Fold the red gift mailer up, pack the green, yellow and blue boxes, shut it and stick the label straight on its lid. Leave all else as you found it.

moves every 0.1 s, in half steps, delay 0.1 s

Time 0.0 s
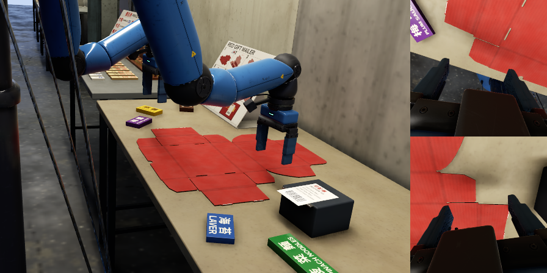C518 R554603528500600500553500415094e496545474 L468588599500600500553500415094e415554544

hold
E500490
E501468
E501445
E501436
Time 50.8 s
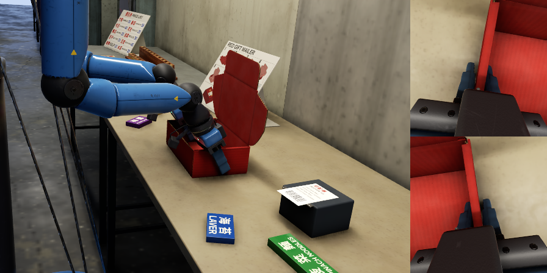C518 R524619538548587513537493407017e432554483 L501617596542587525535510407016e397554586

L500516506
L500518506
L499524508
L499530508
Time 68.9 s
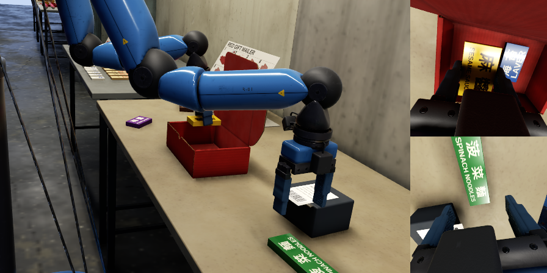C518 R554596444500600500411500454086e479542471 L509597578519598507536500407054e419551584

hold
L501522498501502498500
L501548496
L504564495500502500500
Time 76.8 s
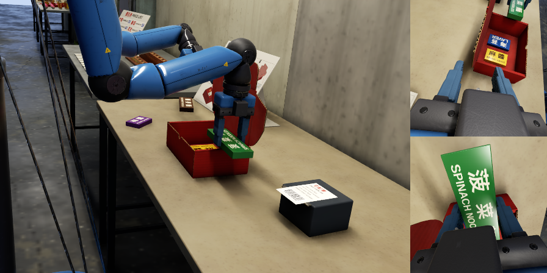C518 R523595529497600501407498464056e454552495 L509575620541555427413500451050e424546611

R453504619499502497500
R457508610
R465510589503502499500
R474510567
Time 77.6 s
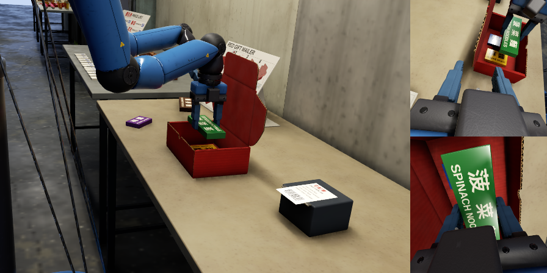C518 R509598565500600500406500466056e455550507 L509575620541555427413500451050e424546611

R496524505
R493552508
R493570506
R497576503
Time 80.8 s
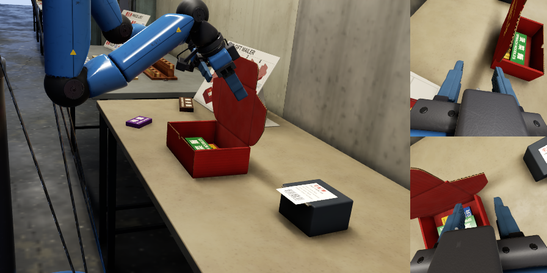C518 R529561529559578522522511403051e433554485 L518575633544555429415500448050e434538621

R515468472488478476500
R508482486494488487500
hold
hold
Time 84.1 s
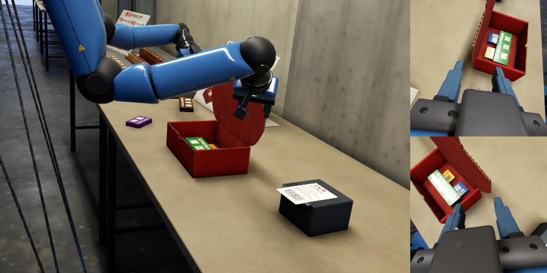C518 R538571521510567573599503484051e454548477 L507575622542555428414500450050e422538612

R527520508518460496500
R519514505516470497500
R508506503509484499500
hold
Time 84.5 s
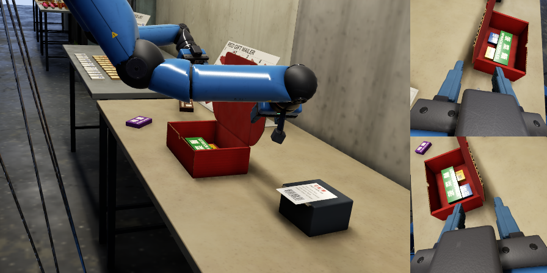C518 R545576523486555582599500516051e473538476 L507576622542555428414500450050e422538612

hold
hold
hold
hold
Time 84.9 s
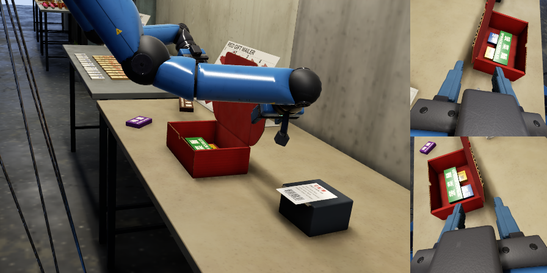C518 R545576523485554582598500518051e474537476 L507575622542555428414500450050e422538612

R496518522500490500495 L524518470500512500495
R492534544500480500480 L544536444500524500480
R493538553498480499500 L545540442500524500500
R495534549498484499465 L534534453500518500465
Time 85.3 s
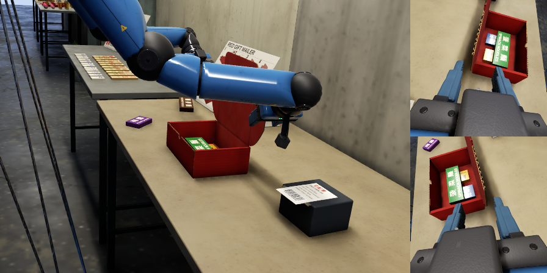C518 R543580528478554581597500526050e478534478 L511579615535554424409500458050e428535612

R491522535500490500500 L518522468500510500500
R493510519500496500479 L504510482500504500475
R494502506 L498504493
R495500502
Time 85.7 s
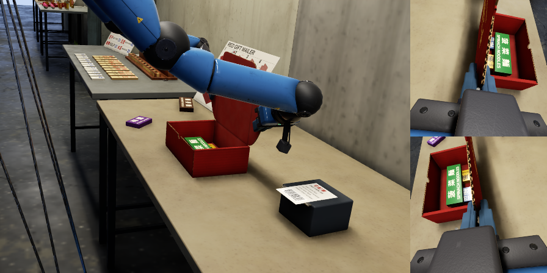C518 R543585536472555579594500534007e483529483 L517585608528554421406500466007e436529613

hold
R499500504500502500500 L501500498502498501500
R497500503500512500500 L499500497502488501500
R491500501500524500500 L494502494502476501500
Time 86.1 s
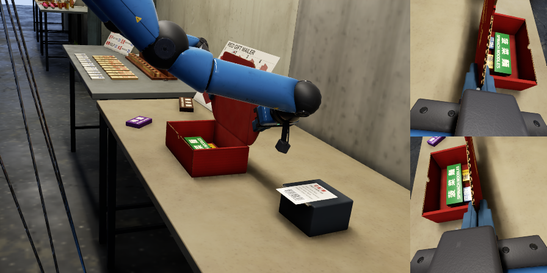C518 R542585536472555579594500533006e482530482 L516585608529554421406500466006e436529613

R483500500500538500500 L487502489502462501500
R478502501500552500500 L484502486500448500500
R476502502500562500500 L481502482500440500500
R475502506500566500500 L482502479499434502500
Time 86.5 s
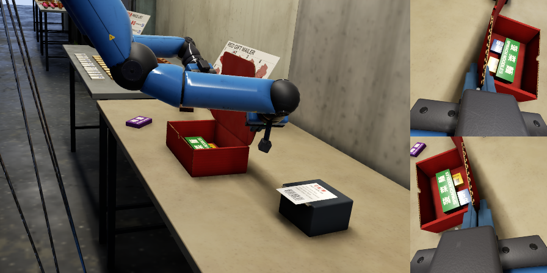C518 R540585535495555583600500506006e464543480 L515585607550554432419500441006e420543603

R475502510500568500500 L485502476499434502500
R478502513500568500500 L488502474499434502500
R480502514502568501500 L492504474499434502500
R482502515502566501500 L495504473499436502500
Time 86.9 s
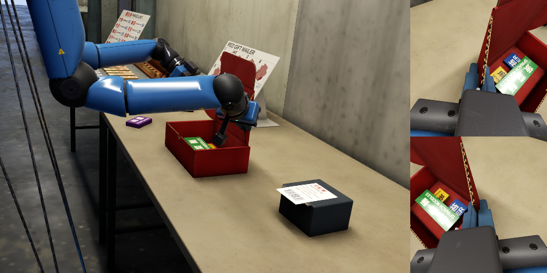C518 R535585536537556575590499456006e435553479 L511585604577554466459500409006e396553585

R486502516500558500500 L498504476499444502500
R490502516500550500500 L501504479499452502500
R493502514500546500500 L503504480499456502500
R495502515502546501500 L503504480499458502500
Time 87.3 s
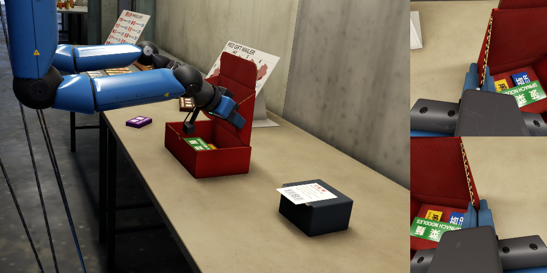C518 R531585539565556551562500422006e420554477 L510585599584554503503500400006e384554578

R495502513503544499500 L502504482500460500500
R494504511503536492500 L501504485501466496500
R494504506505526487500 L498506487502474490500
R490508498509514482500 L491510490505486481500
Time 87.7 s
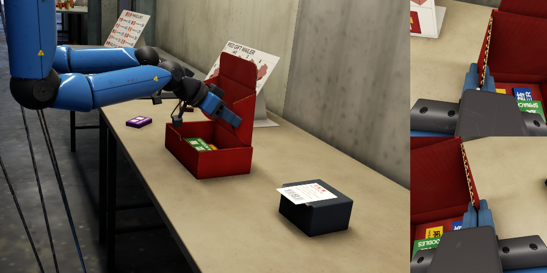C518 R530585542580553529534499406006e420554476 L510585596580552529533500406006e383554578

R485510495511506474500 L484514492507498475500
R483510494510502472500 L483514494507500475500
R484510496510500474500 L485516495507500475500
R486512497509498476500 L487516495506500477500
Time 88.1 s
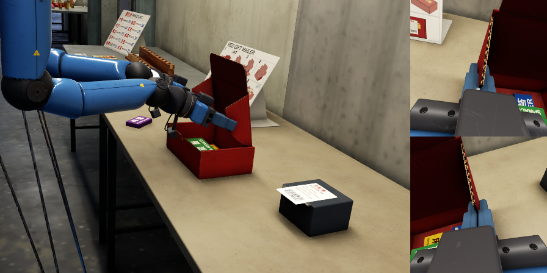C518 R527588541590536526528501404006e416554472 L508587594587535536539499408006e378554579

R489512496507498475500 L487518495508502477500
R489512496506496477500 L487518495508502479500
R492508499505496485500 L491514497502502488500
L494510498499502497500
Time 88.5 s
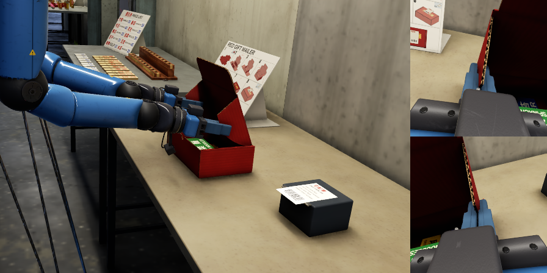C518 R524591540594517530530501405006e414554471 L505590593592515537537499407006e376554579

hold
hold
R506492502497502509500 L501502503493498512500
R509488503493504519500 L507496505490498522500
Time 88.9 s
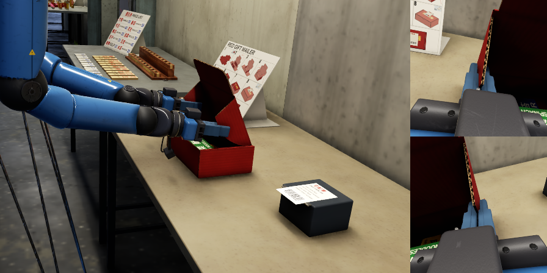C518 R524591540594515530530502405006e414553471 L505590593592513537537499407006e376554579

R513486505494504523500 L509492503489498524500
R515484505493504525500 L511490504489494524500
R514484507490502526500 L513488505489492526500
R514486509490504528500 L516488504489490526500
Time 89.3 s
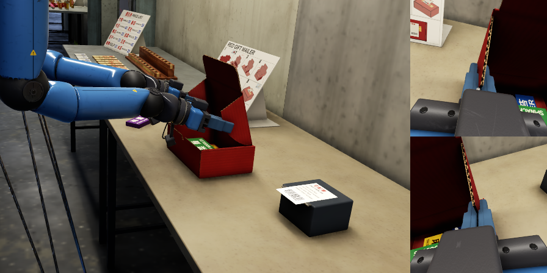C518 R526588541591532526527502404006e415554472 L507588594587532537540499408006e378554579

R514488509492508527500 L516488502489486524500
R510492508495506519500 L513492498494488517500
R502496505497504508500 L507496498498492506500
L501498498500496500500
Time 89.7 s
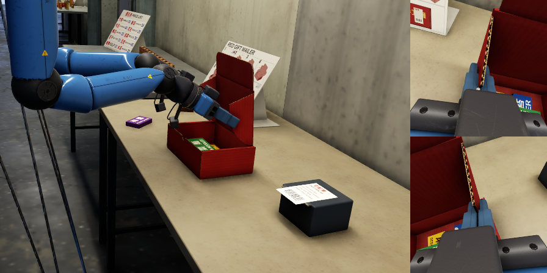C518 R529586542584550521523501403006e420554477 L510586594576550541548499412006e386554578

R497498501500502500500
L500498500
R500498500
hold
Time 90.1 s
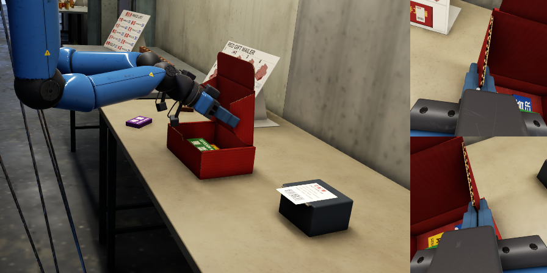C518 R529586543584551519522501402006e421554477 L510586594575550542549499413006e387554578

hold
hold
R499498497
L501498498
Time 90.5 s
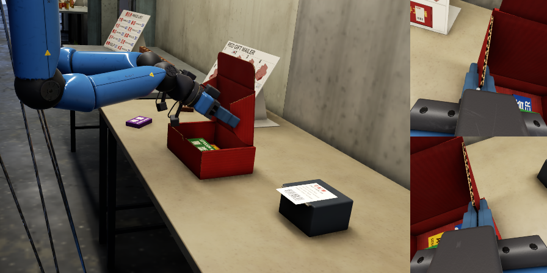C518 R529586543584551519522501402006e421554477 L511586594576550542549499413006e387554578

R498498499
hold
hold
R498502499503496499500 L499502497501494496500
R498504495506492496500 L498504493503490491500
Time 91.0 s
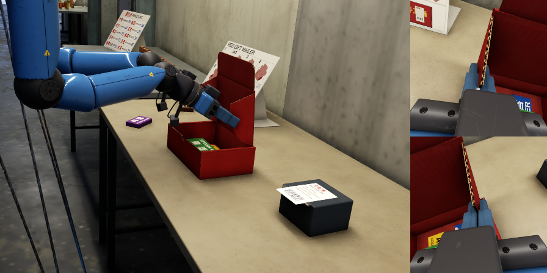C518 R529586542584551519522501402006e421554477 L511586594575550542549499413006e387554578

R493508491507492486500 L495506492506492483500
R489512490508492477500 L488508493510498478500
R486514491510494474500 L483510494513502477500
R486514491510494474500 L485512495513504477500
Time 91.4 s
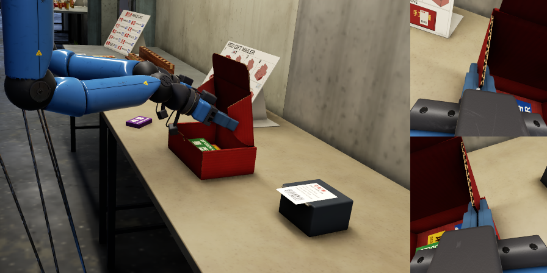C518 R528588541587541526527503404006e417554473 L510587592578539548553497415006e385554578

R489512494506492477500 L488512498512508479500
R491512495504490482500 L489510500512510485500
R495508496501492492500 L494506500507506492500
hold
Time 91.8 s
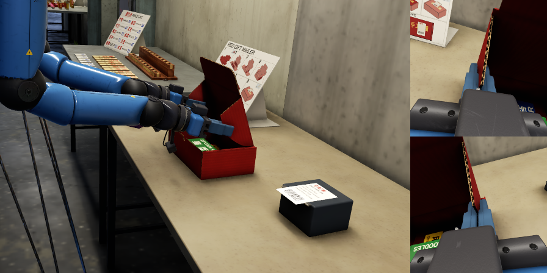C518 R526591539591524534534503406006e413553471 L507589592586522546548497412006e381554579

R500500500500500500500 L500500500
hold
hold
R500498500 L499500502502504501520
